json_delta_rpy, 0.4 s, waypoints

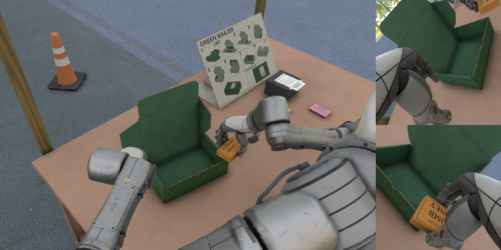R 481 -66 144, 0 0 -100, 99 11 0, 51, tips 13 17 134, 25 85 135, 7 85 135, -12 85 131. L 568 240 172, 10 -4 -99, -54 84 -9, 39, tips 12 -13 134, 16 -89 136, 7 -47 80, -11 -44 71. Base. Camera 24 559 938, 54 -51 -67, -69 -73 0

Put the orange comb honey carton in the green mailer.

{"right": {"position": {"x": 43.4, "y": 83.9, "z": -3.5}, "rotation": {"roll": 0.3, "pitch": -0.1, "yaw": 13.6}, "grip": 0.35, "thumb": {"thumb_x": -0.1, "thumb_y": 11.4, "thumb_z": -1.0}, "index": {"index_x": 0.0, "index_y": -5.7, "index_z": -0.3}, "middle": {"middle_x": -0.1, "middle_y": -3.3, "middle_z": -1.0}, "ring": {"ring_x": 0.4, "ring_y": -0.7, "ring_z": 0.2}}, "left": {"position": {"x": -0.2, "y": -0.4, "z": 0.2}, "grip": 0.36, "thumb": {"thumb_x": 0.2, "thumb_y": -0.5, "thumb_z": 0.0}, "index": {"index_x": 0.0, "index_y": 0.5, "index_z": 0.0}, "middle": {"middle_x": 0.0, "middle_y": 0.0, "middle_z": 0.1}, "ring": {"ring_x": 0.0, "ring_y": -0.1, "ring_z": -0.9}}, "base": {"forward": -0.1, "left": -0.3, "turn_left": 0.0}}
